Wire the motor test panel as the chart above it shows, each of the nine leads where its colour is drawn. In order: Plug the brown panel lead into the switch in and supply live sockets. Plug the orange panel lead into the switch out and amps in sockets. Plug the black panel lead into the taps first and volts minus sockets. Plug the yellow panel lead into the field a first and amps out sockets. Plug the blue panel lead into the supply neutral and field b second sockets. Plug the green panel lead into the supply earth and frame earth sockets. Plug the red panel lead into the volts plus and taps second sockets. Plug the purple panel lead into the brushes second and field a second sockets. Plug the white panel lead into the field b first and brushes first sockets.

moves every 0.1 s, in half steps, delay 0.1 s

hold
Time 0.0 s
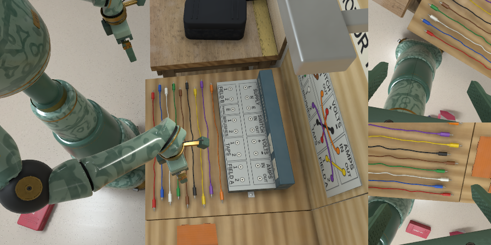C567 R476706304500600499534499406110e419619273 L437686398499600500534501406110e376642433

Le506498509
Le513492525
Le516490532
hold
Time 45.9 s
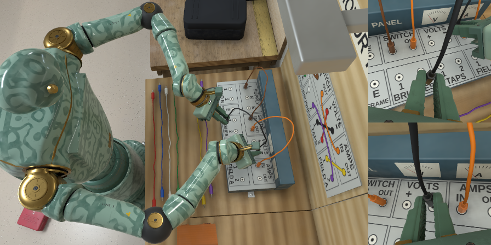C567 R545752324567571522531500405012e462696260 L518743352563571469456500410012e454691434

hold
R498500500
R498502500
R500506500
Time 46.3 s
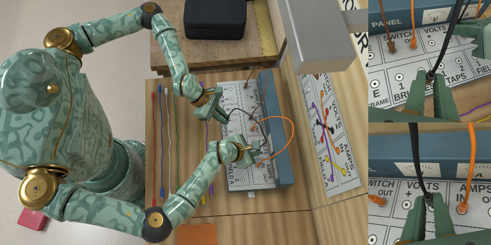C567 R545753324567571522531500405012e462696260 L518743352563571469456500410012e454691434

R500510502
R500514502
R498514500
R498514500
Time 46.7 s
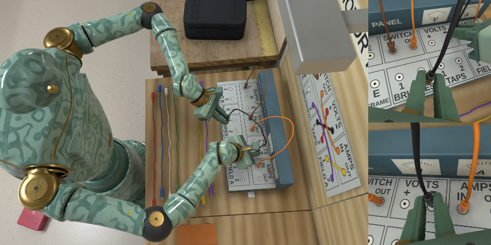C567 R546756324567571521531500405012e462698261 L518743352563571469456500410012e454691434

R498518500
R498522502e501506506
R498530498
R498528498500500502500
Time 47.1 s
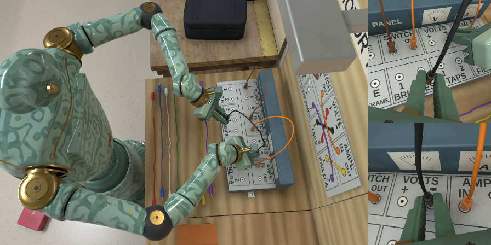C567 R545759324568570522531500405012e462699262 L518743352563571469456500410012e454691434

R498530498499500504500
R498524498
R498526498
hold
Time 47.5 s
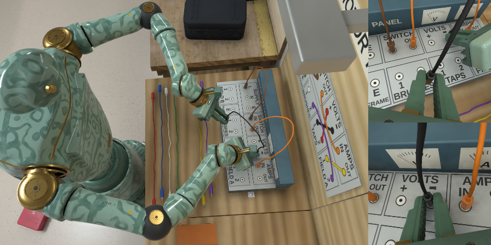C567 R545760324569569522531500405012e461700262 L517743352563571469456500410012e454691434

hold
hold
R500514498
R500504498
R500500498
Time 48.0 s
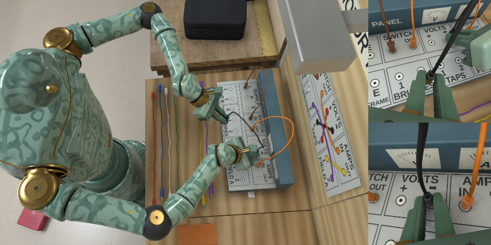C567 R545760324567570522531500405012e462700262 L518743352563571469456500410012e454691434

R498500498499500504514
hold
hold
R500498500
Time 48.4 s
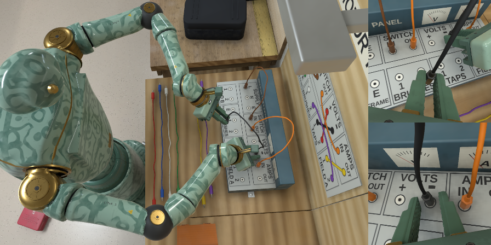C567 R545760324566572522531500405026e462700262 L518743352563571469456500410012e454691434

R498498500
R490490498498500500500
R481480494
R468464488495498503500
R452452485493494507500
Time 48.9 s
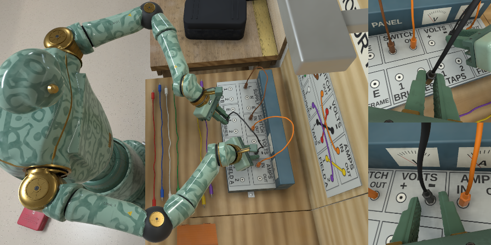C567 R543757323566572521531499405026e461697258 L518743352563571469456500410012e454691434

R441438480488490508500e488444457
R431432477486488511500e484434456 L498500500
R425438467481486515500 L499502496500498500500
R425452457479484516500 L502504488
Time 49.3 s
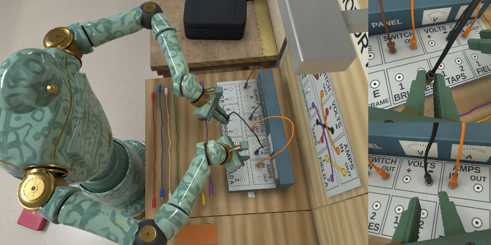C567 R529744318560578519538493408026e457684248 L518743352563571469456500410012e454691433

R426474439476482518500 L508510471500494500500
R425494424474482519500 L511518455500492500500
R425506414474480519500 L518524450500492498500
R429512415474480519500 L527530456500494498500
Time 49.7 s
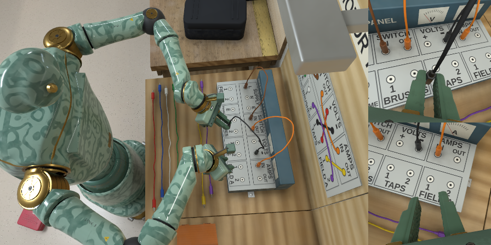C567 R513739304547587511552482416026e450678236 L520746344564571472460500408012e457694423

R439512427476484518500 L530532469500496500500
R453508446481488513500 L530530481
R472504468488492508500 L524520490
R487502485 L513512494
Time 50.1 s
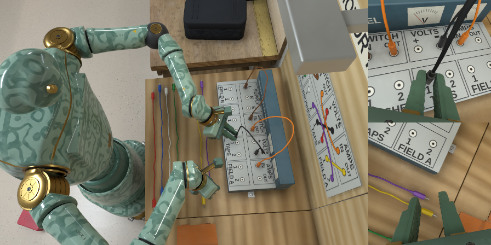C567 R501742290537593502563476426026e444676229 L527753338565571474463500407012e459698415

L507504497
L502500500
hold
hold
